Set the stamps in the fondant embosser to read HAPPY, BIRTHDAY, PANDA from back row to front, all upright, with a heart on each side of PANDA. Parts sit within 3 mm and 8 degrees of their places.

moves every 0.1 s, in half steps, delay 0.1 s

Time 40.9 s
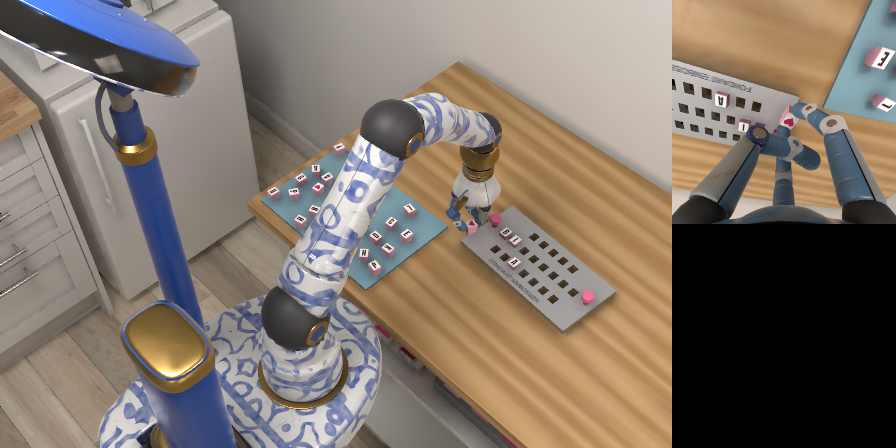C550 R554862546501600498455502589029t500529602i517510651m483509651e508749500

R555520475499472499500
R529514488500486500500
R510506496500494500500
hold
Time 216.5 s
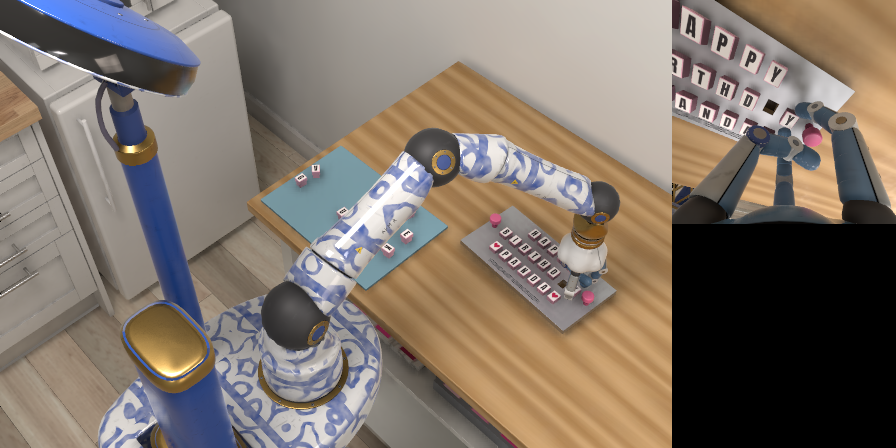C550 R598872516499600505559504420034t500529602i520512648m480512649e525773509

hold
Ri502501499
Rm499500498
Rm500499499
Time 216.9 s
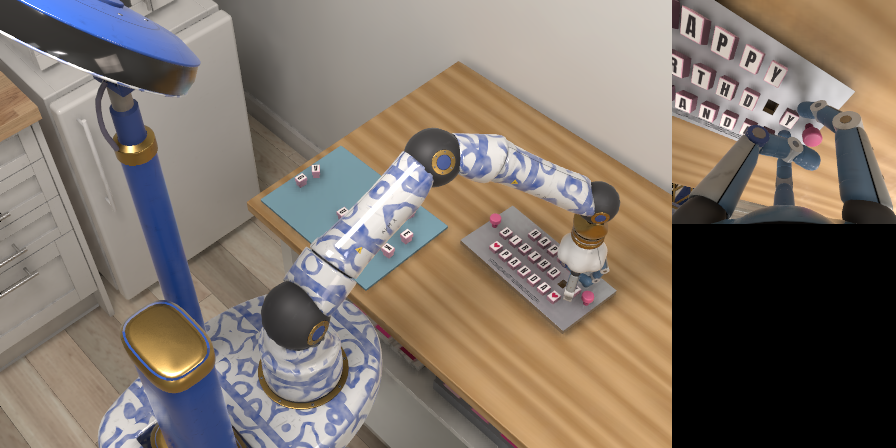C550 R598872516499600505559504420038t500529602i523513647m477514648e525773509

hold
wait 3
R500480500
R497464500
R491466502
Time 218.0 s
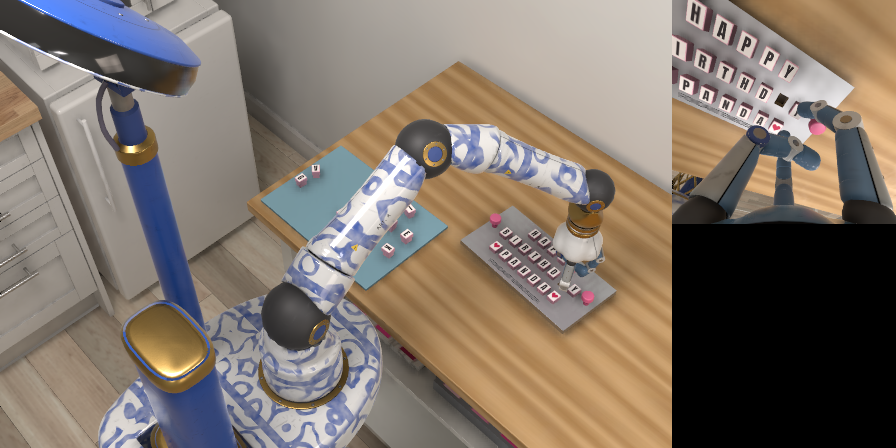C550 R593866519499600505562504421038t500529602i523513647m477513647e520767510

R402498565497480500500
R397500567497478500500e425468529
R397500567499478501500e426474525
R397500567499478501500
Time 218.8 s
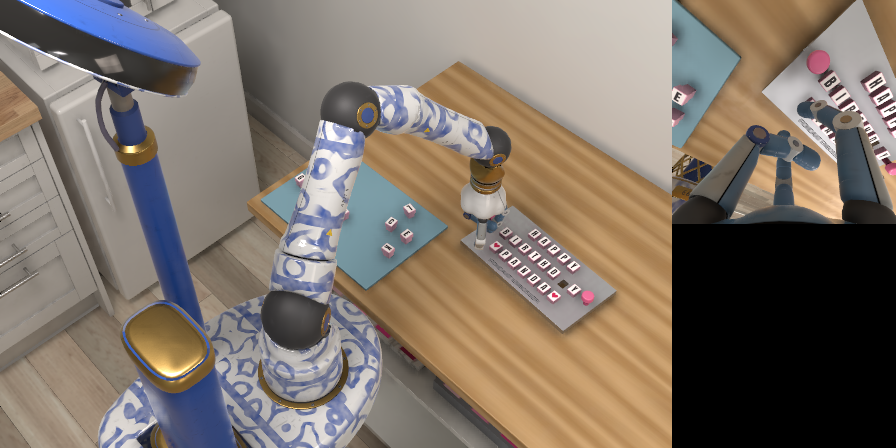C550 R551865546500600503583502444038t500529602i523513647m477513647e490754518

R400500568497478500500
R400498568499478499500
R397498567500476500500e440502510
R397500567499478501500
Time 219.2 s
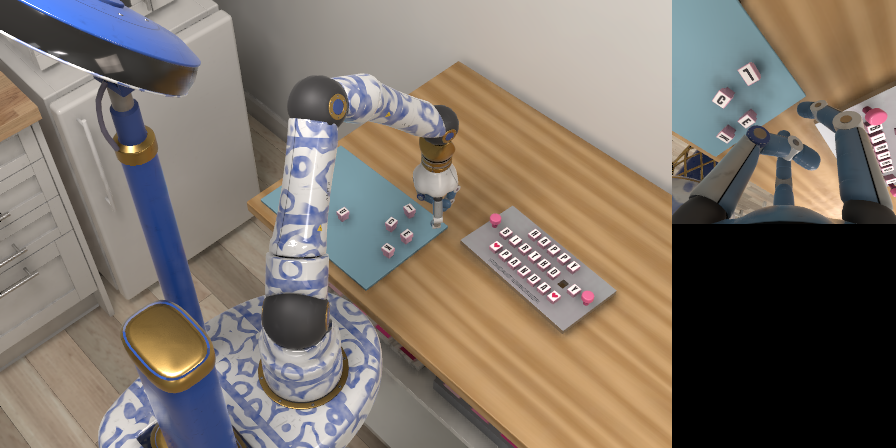C550 R529865561500600502591500459038t500529602i523513647m477513647e478752520

R397500567499478501500
R397500567500478500500
R398500566500478500500
R398500566500478500500
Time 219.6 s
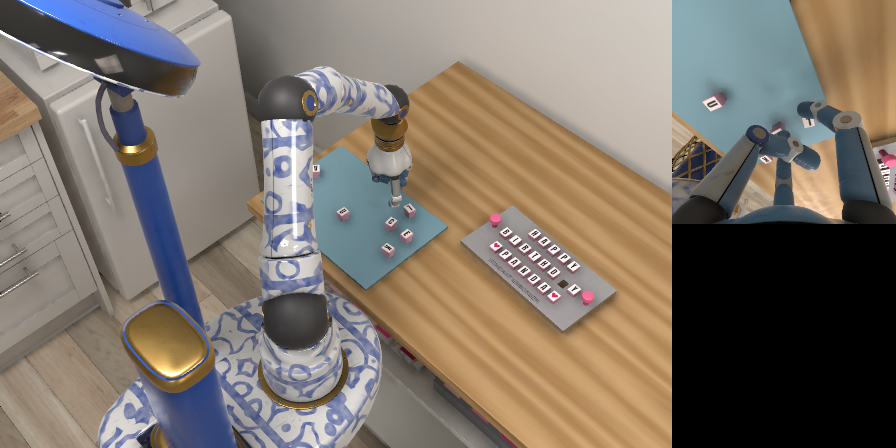C550 R507865575500600501597500474038t500529602i523513647m477513647e466754523

R400498568500478500500
R400500568500478500500
R401504566500478500500
R410508558500480500500e463538522
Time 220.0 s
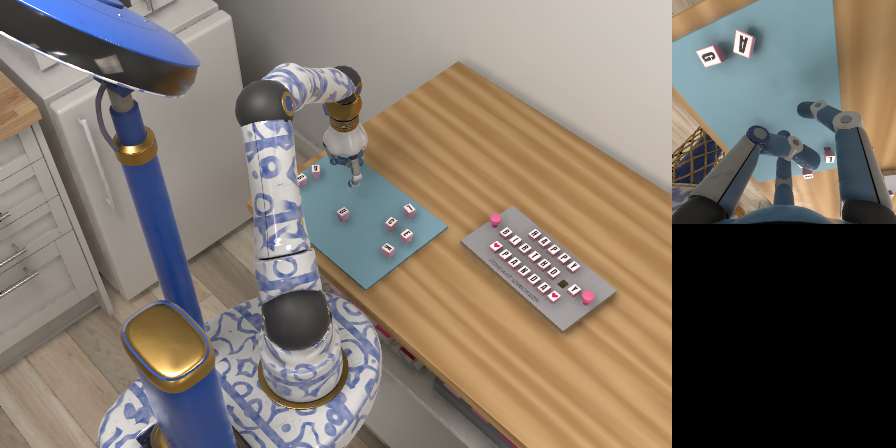C550 R485865590501600500600500491038t500529602i523513647m477513647e456759526

R423512549501484501500e469536519
R451512532501490501500
R475510517501494501500
R490504506
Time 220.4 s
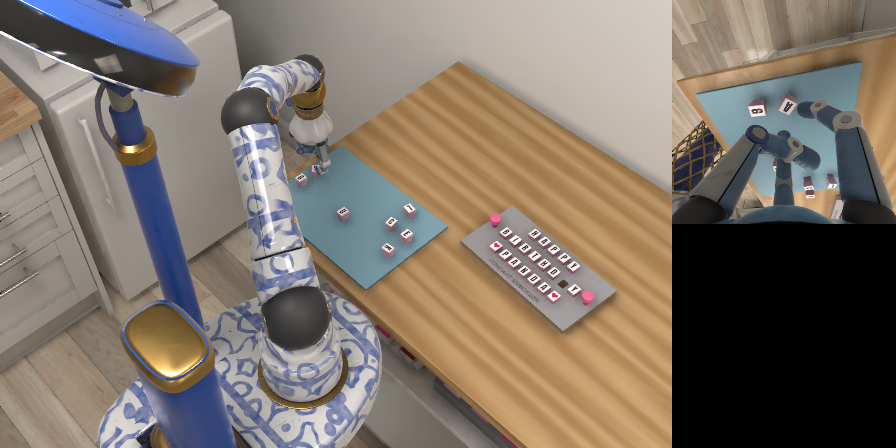C550 R469867600500600500600500502038t500529602i523513647m477513647e450767530

R497500503
hold
hold
hold
hold
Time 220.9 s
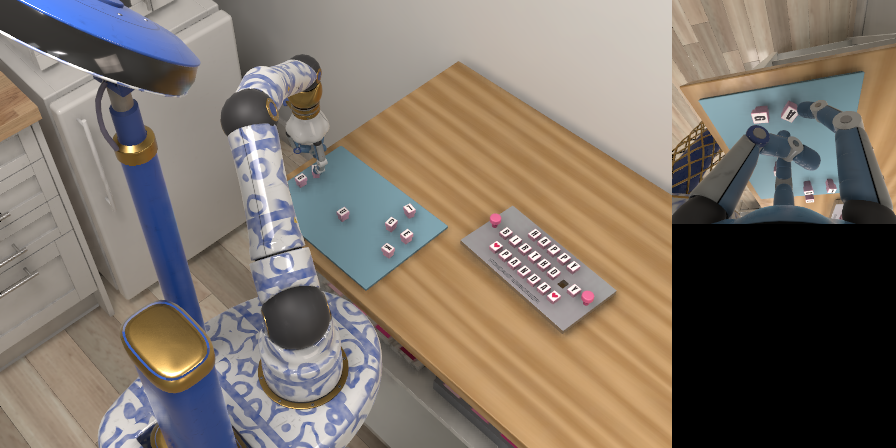C550 R468868601500600500600500504038t500529602i523513647m477513647e450768530

R501498499
hold
R501500499
hold
hold
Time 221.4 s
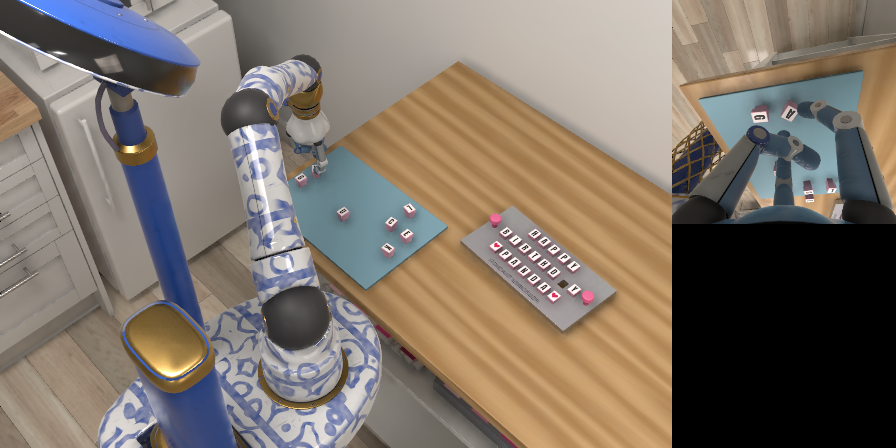C550 R468868601500600501600500504038t500529602i523513647m477513647e450768530

hold
R500502500
R500506500
R500510500
R500512500
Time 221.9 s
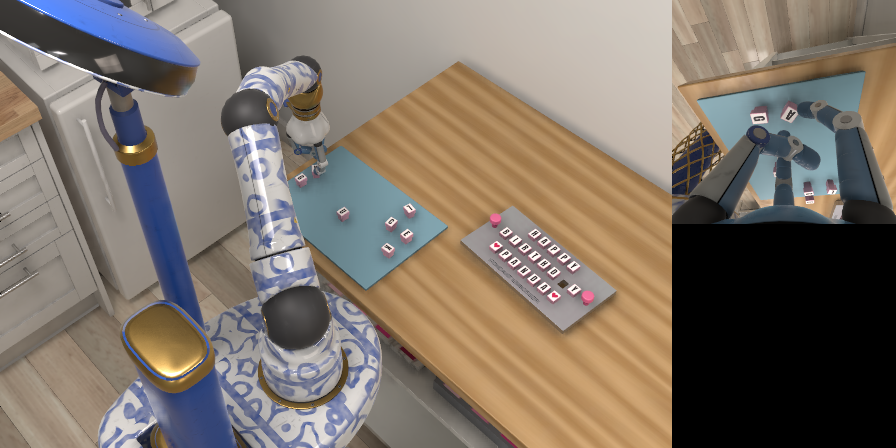C550 R468869601500600500600500504038t500529602i523513647m477513647e450768530

R500510500
R500510500
R500512500
R500510500
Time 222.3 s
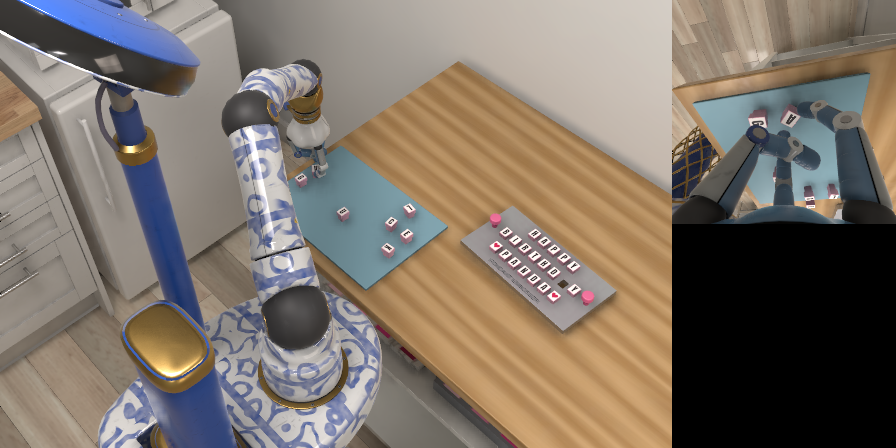C550 R468872601500600500600500504038t500529602i523513647m477513647e450769531

hold
hold
hold
Ri494497499m506497500
Ri495497501m505498501
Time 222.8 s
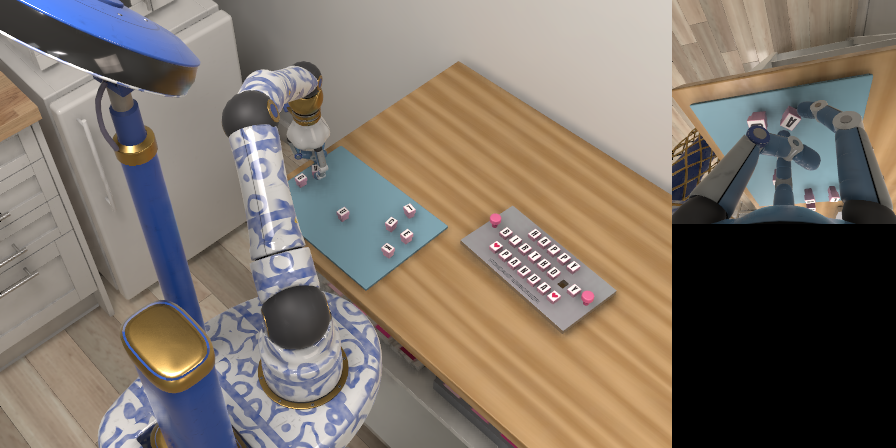C550 R468872601500600500600500504038t500529602i522513647m477513647e450770532

Rm505498501
Ri495497501m505497501
hold
Ri495497500m505497500
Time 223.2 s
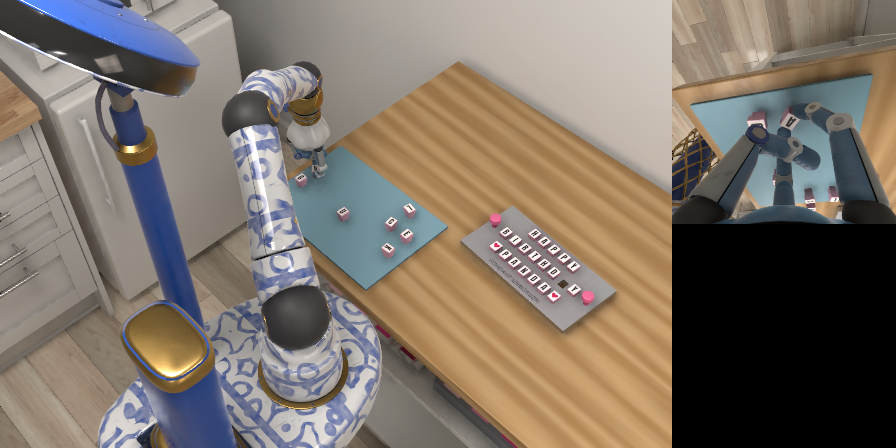C550 R468872601500600500600500504030t500529602i518510648m482510648e450770532

Ri495498500m505498500
Ri494499500m506499500
Ri493500500m506500500
Ri492501499m508501499
Ri491501499
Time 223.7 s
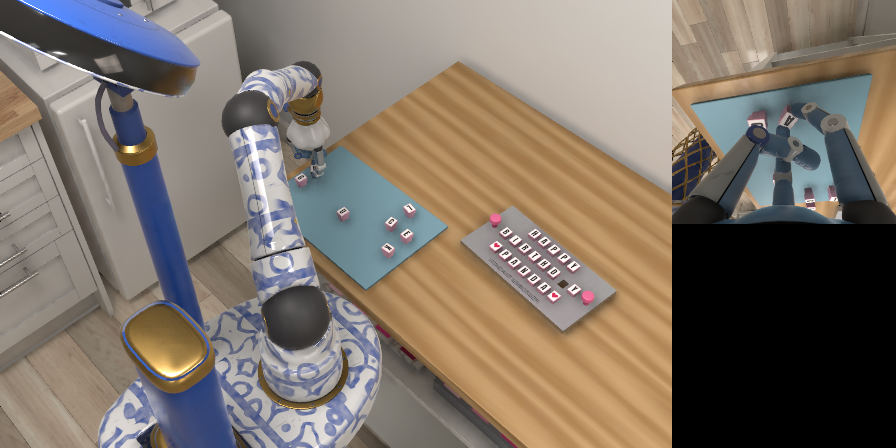C550 R468872601500600501600500504028t500529602i517508650m483509650e450770532

hold
R501498499
R501474499
R501450499
R506450495500496500500
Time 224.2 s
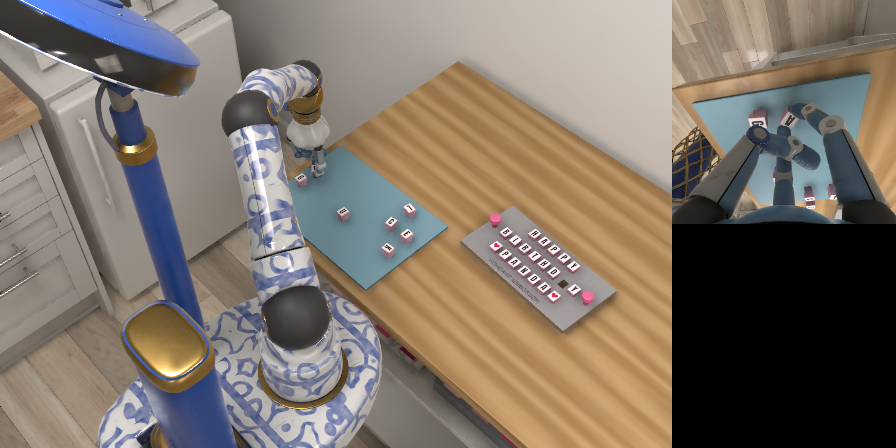C550 R468870601500600500600500504029t500529602i516510652m483510651e450768531

R518466487500492500500
R543478473499480499500
R569486455497466500500
R591494440499456501500
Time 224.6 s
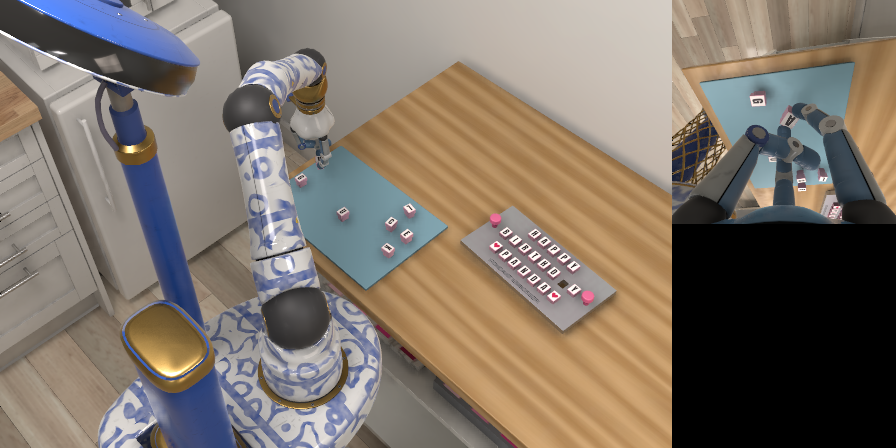C550 R472862598501600501599499511029t500529602i516510652m483510651e452762527

R605498431499450501500
R608498429499446499500e557466477
R611500429499446499500e557472477
R609500427497446500500
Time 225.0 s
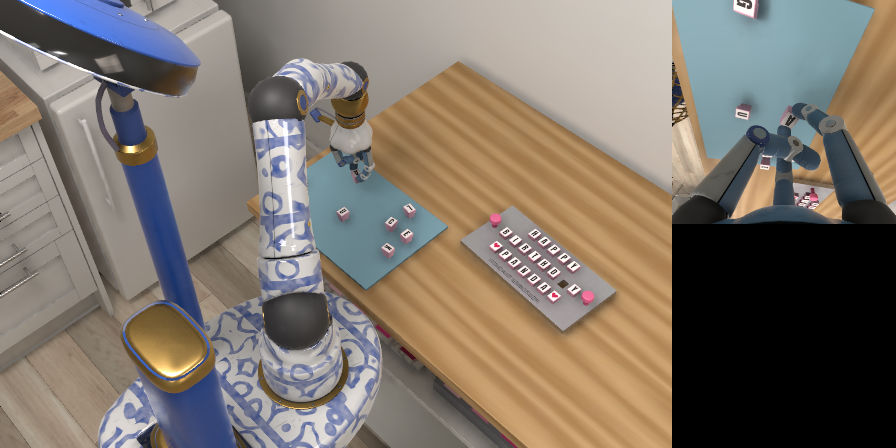C550 R494861584500600500589500545029t500529602i516510652m483510651e464754522

R611500426497444500500
R611498429499444499500
R611500429497446500500
R608500429497446500500
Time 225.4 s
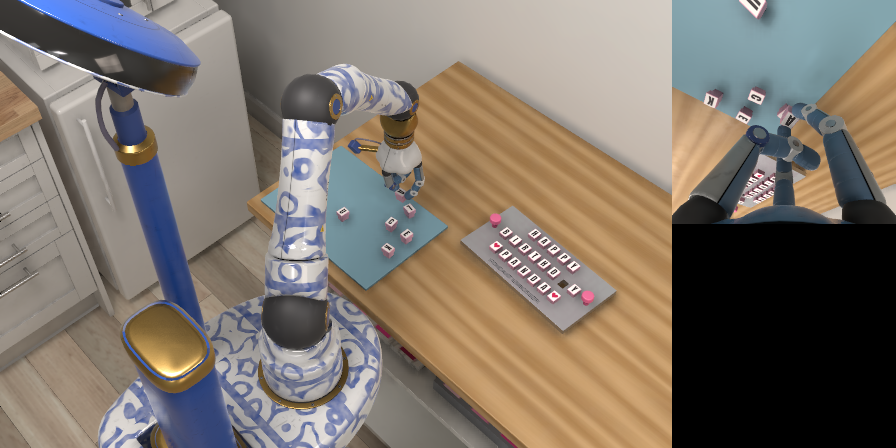C550 R518861569501600500563500577029t500529602i516510652m483510651e479749516

R611500429497446500500
R611498429499446499500
R609500427499446499500
R609500427497446500500
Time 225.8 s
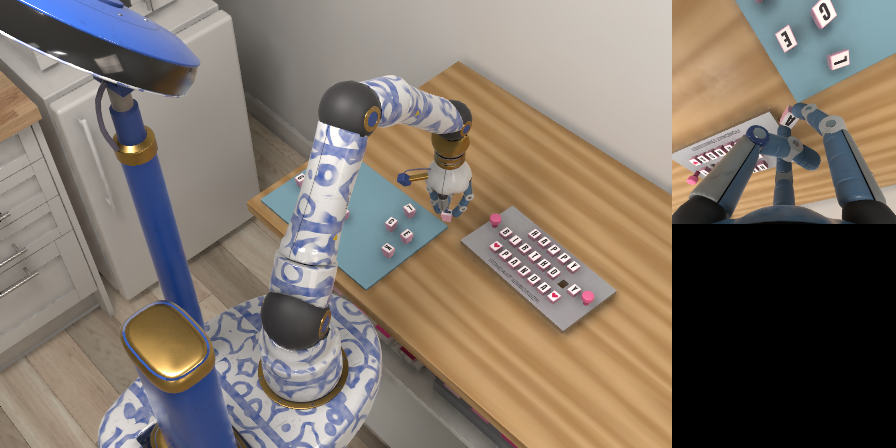C550 R541861553501600498528501596029t500529602i516510652m483510651e494748510

R608500429497446500500
R611500429497446500500e563518471
R609500427497446500500e561522470
R611502429500444500500e566528466
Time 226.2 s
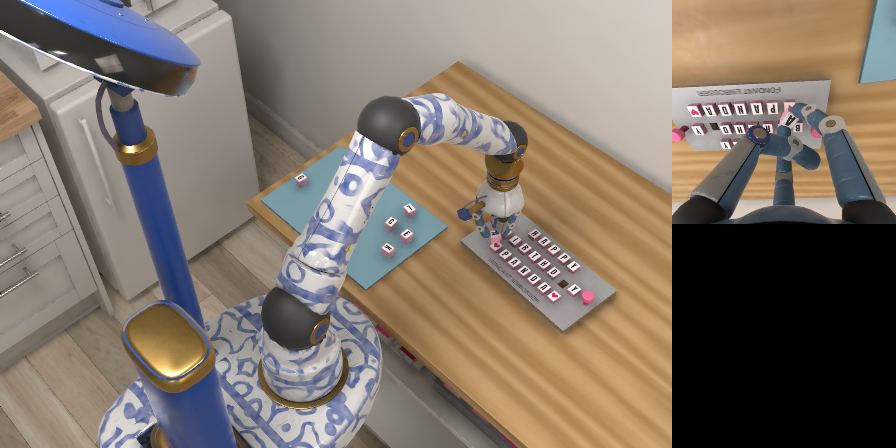C550 R565861538501600497488503599029t500529602i516510652m483510651e508751503

R608504432500446500500e566532463
R596512436497452500500
R581520447497460500500
R555520465499472499500
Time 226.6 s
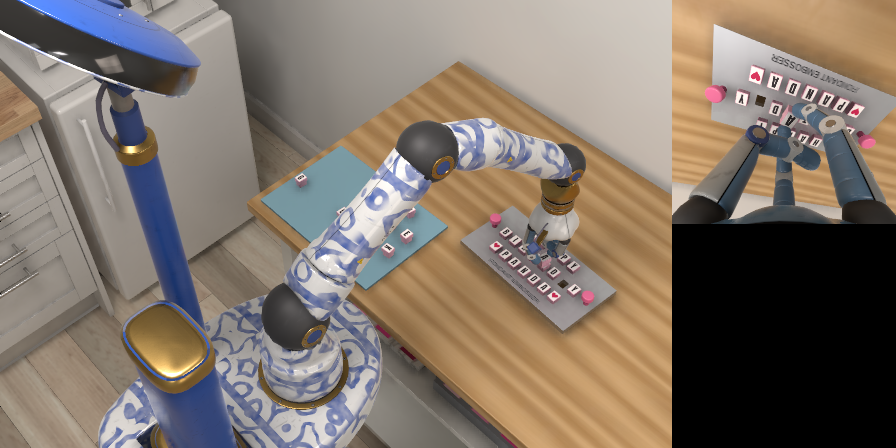C550 R588863523501600496451504587029t500529602i516510652m483510651e523758496

R527514482500486497500
R507508493
hold
hold
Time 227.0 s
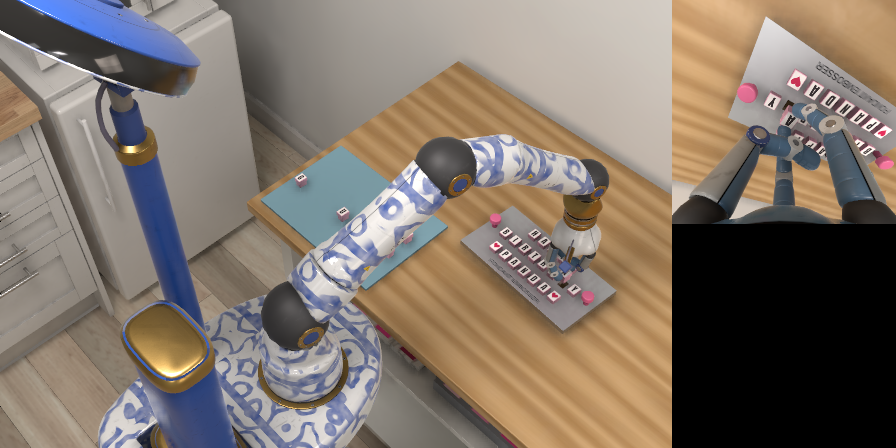C550 R595866518502600496440504580029t500529602i516510652m483510651e528763493

hold
hold
hold
R500502500
R501506501497498503500
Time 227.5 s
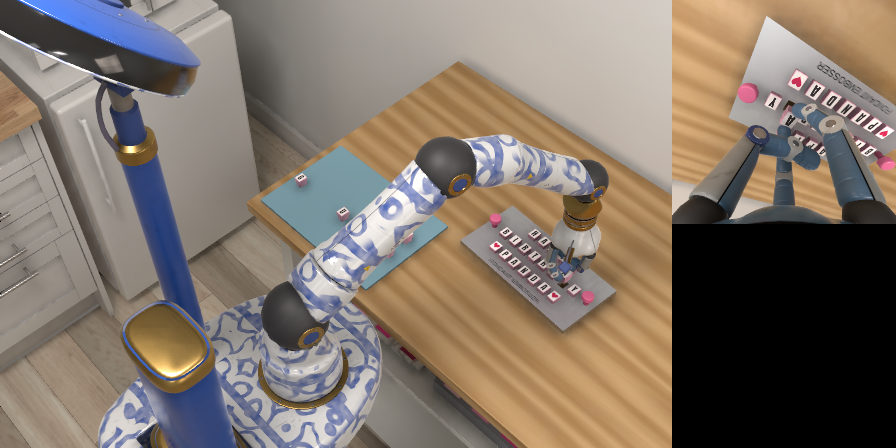C550 R595866518503600496440505580029t500529602i516510652m483510651e528763493

R501508501
R501510501
R499512499
R500510500
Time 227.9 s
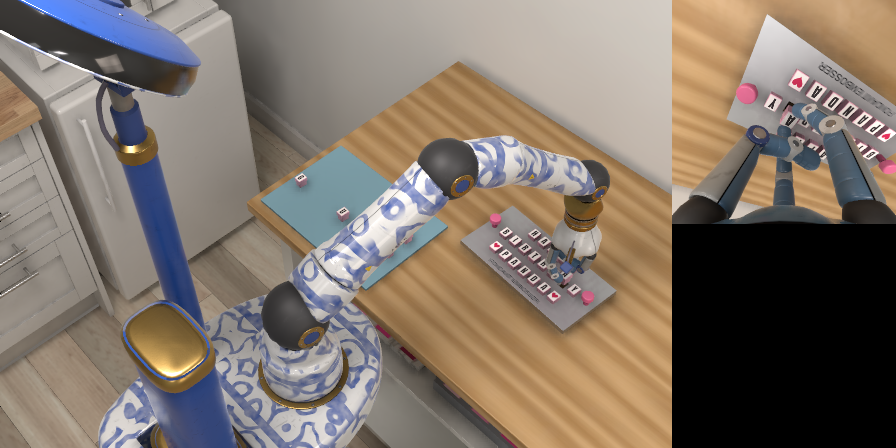C550 R596868518501600495439505579029t500529602i516510652m483510651e529764494

R500508500
R500506500
R500504500
R500506500
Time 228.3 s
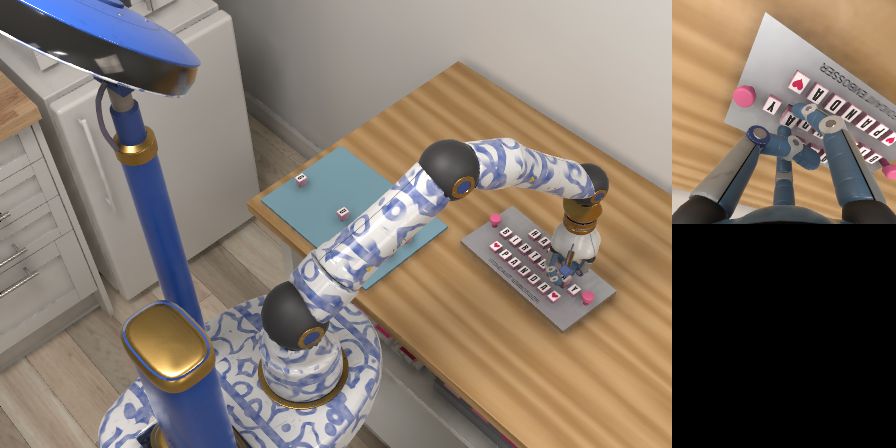C550 R596870518502600495439505579029t500529602i516510652m483510651e530765494

R500508500
R500512500
R500510500
hold
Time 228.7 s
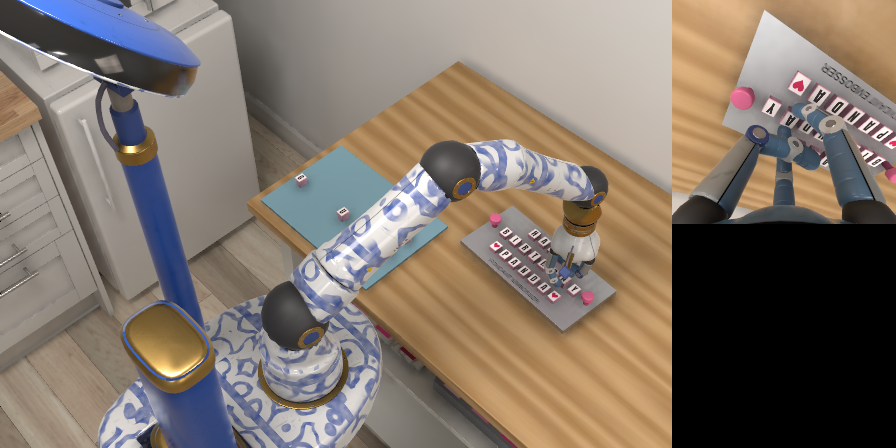C550 R596872518501600495439505579029t500529602i516510652m483510651e530766494

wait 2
Ri501500499m499500499
Ri503501499m498501499
Ri505503499m497502499
Ri503502499
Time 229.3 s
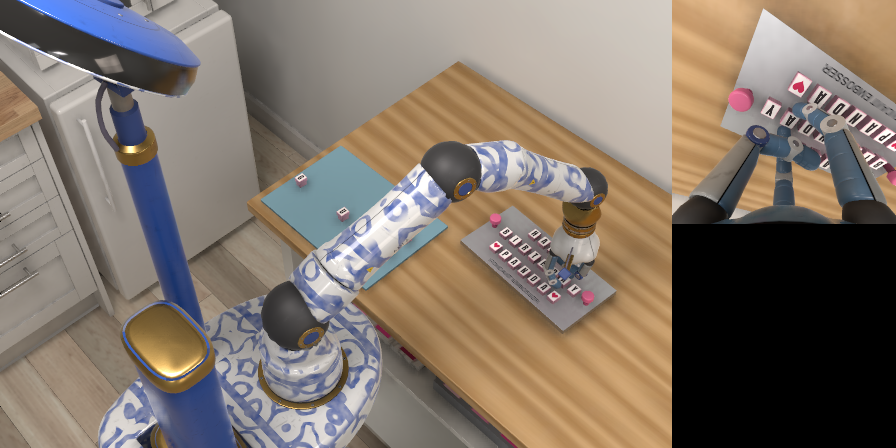C550 R596872518501600495439505579031t500529602i518510651m481510650e530766494

Ri500501499m500501499
Ri500500498m500500498
Ri502501499m498501499
Ri503501499m498501499
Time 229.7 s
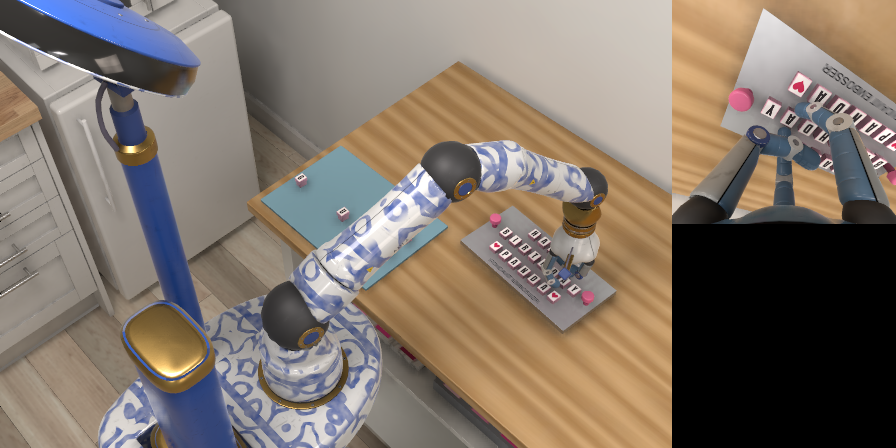C550 R596872518502600495439505579033t500529602i520512649m481512649e530766494

Ri502501498m498500498
hold
Ri500500498
hold
R500496500t500488520i495497499m504498500
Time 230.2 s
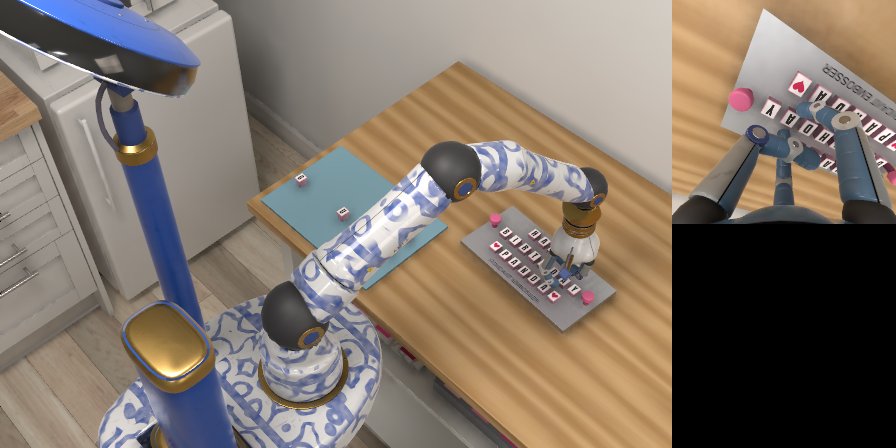C550 R596872518502600495439505579036t500529602i522513647m479512647e530766494

R500472500t500452543i501500500m500501500
R497444500t500443541i506503500m494504500
R490424506t500454523i512507500m488507500
R483418517t500468506i515509500m485509500
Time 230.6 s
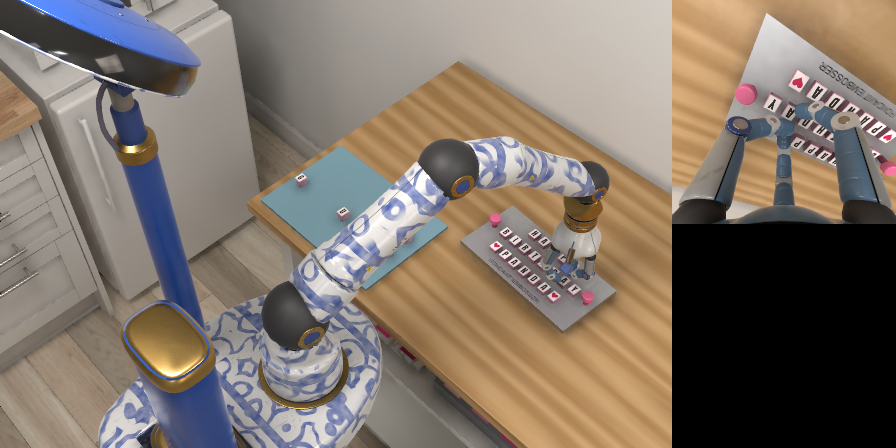C550 R595866518502600495439505579022t500492640i521512647m479512647e529763493

R474414531501500501500t500477501i516509500m484509500
R461412543504500502500t500478501i517510500m483510500
R448416556504500502500t500479500i517510500m483510500
R444424560504500502500t500480500i517510500m483510500
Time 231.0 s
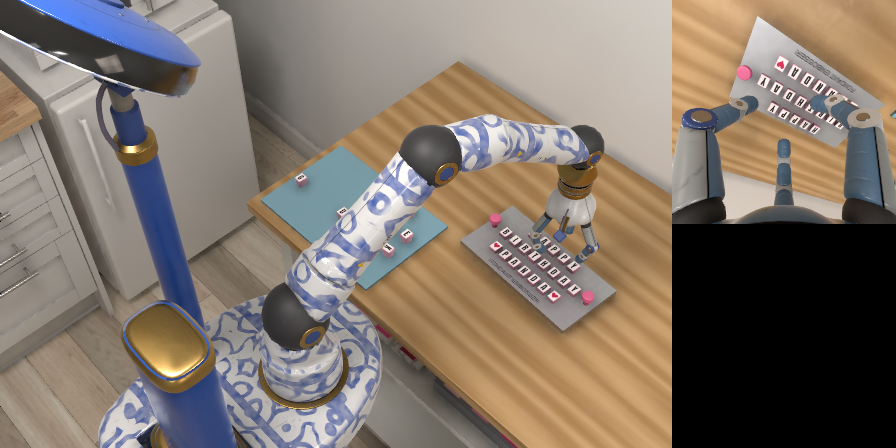C550 R590848525502600497439504579073t500455647i539522647m461522647e521754493

R450438558504500502500t500481500i517510500m483510500
R456456547504500504500t500480500i516509500m484509500
R470474532t500482500i516509500m484509500
R485486519501500501500t500489500i512507499m488507499
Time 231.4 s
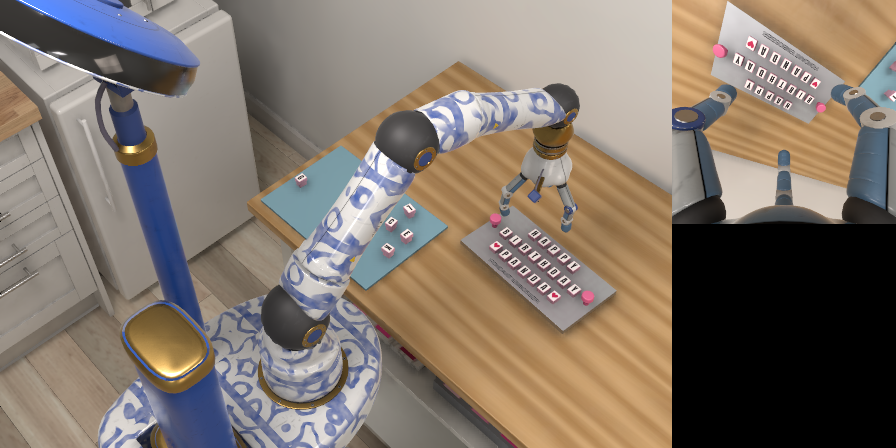C550 R579834536501600499439501580121t500431647i559534647m441534647e513748494

R494494508t500493499
hold
Rt500499500
hold
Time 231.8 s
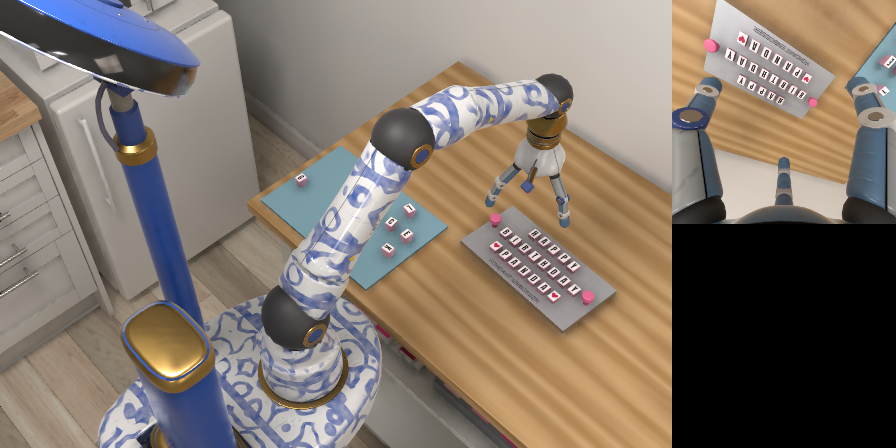C550 R577833539500600500439500580142t500418646i571541646m429541647e512748494

hold
hold
hold
hold
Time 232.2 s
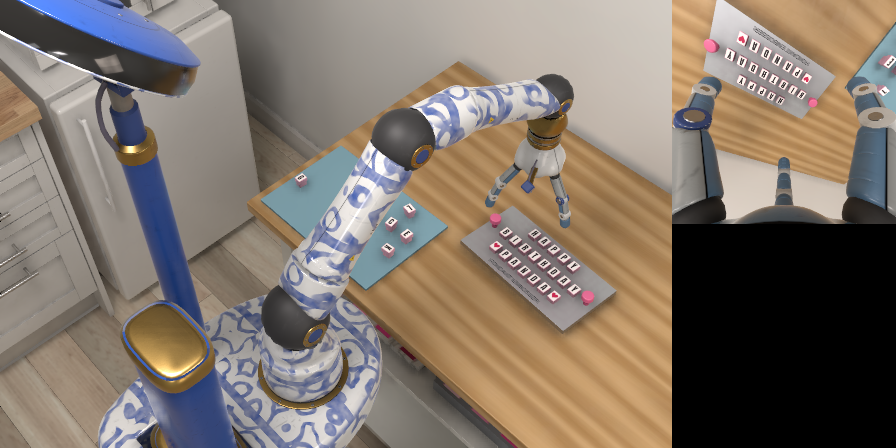C550 R577833539500600500439500580142t500418647i571541646m429541646e512748494

hold
hold
hold
hold
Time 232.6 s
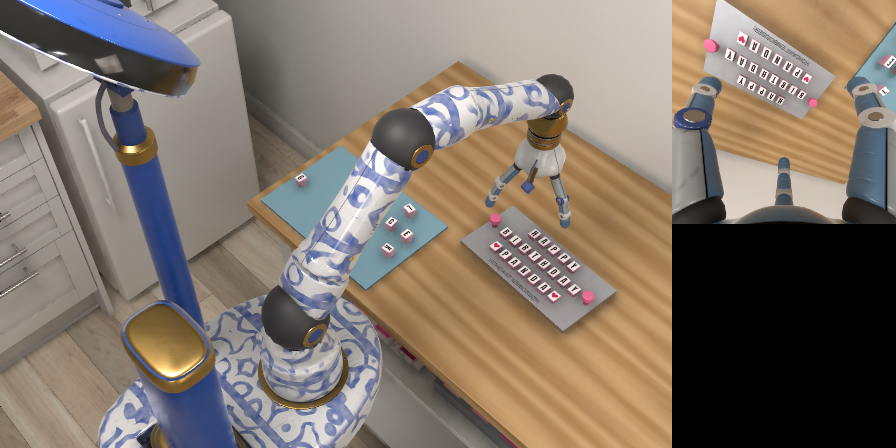C550 R577833539500600500439500580142t500418647i571541646m429541646e512748494

done
